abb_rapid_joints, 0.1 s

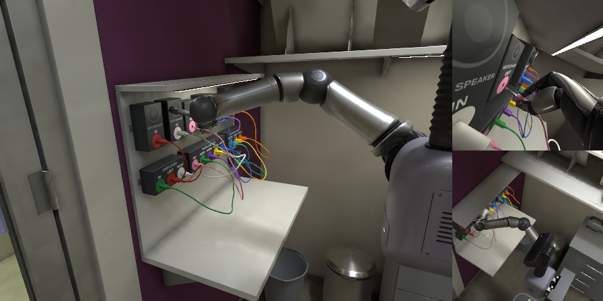R joints 128 14 46 71 70 98 -45, 639 -209 343, 48 -41 -78, -4 -89 45, 3, tips 13 28 105, 13 49 106, 6 38 54, -9 36 48. Torso joints 802. Base. Camera 192 539 534, 43 -85 -30, -90 -44 -4
MoveAbsJ [127.6,13.9,45.6,70.6,69.8,97.8,-44.8], vmax, fine, tool0;
g_MoveTo 3.0;
Set_thumb [13.0,27.7,104.7];
Set_index [13.3,48.6,105.6];
Set_middle [5.7,38.1,53.6];
Set_ring [-8.8,36.2,47.9];
Set_torso [801.6];
Set_base [0.0,0.0,0.0];

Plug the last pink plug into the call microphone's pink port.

MoveAbsJ [127.4,13.6,45.7,69.7,69.8,97.6,-45.3], vmax, fine, tool0;
g_MoveTo 0.6;
Set_thumb [13.8,35.5,102.4];
Set_index [14.0,40.4,103.6];
Set_middle [5.5,37.6,53.1];
Set_ring [-8.7,36.2,48.0];
Set_base [0.1,0.0,0.0];
